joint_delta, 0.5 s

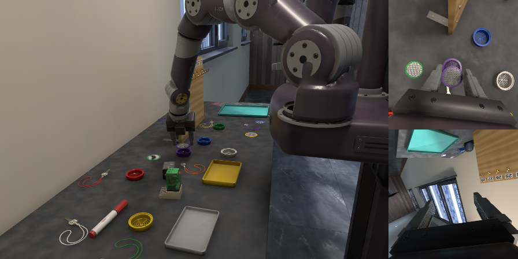R joints 114 15 43 128 -75 -83 -1, 149 -511 280, 77 -62 -16, 64 77 8, 94. L joints -31 53 19 83 76 18 65, 464 -129 61, 14 -42 -90, -96 -29 -1, 51. Torso joints 759. Base. Camera 98 726 429, 33 -88 -33, -94 -34 -4

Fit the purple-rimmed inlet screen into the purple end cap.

L486554466468468498546494 B500500500
